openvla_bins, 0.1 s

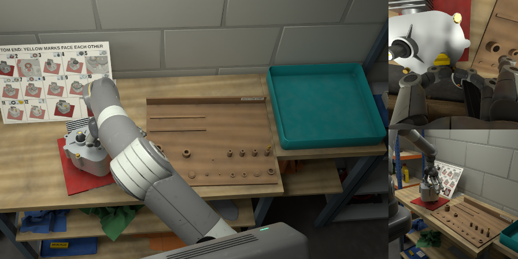R -270 55 1470, -5 54 84, 98 -14 15, 4, tips 0 -15 157, 30 107 171, 0 12 160, -30 109 169. Base. Camera 1441, 4 -54 -84

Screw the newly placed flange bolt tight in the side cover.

128 128 128 128 128 128 0 128 127 128 128 126 129 128 129 128 128 127 128 128 128 128
